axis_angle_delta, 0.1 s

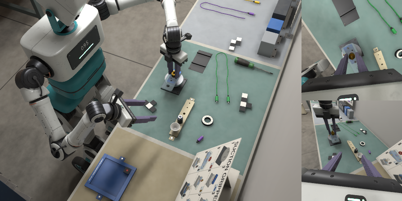R 487 -76 177, 37 68 -63, 88 -48 0, 80. L 457 219 85, 1 0 -100, 96 -27 1, 31. Base. Camera 906 -639 1243, -33 47 -82, 86 50 -6

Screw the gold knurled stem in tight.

right position: 0.0 0.0 0.0
left position: 0.0 0.0 0.0; gripper: 1.9
base: 0.0 0.0 0.0
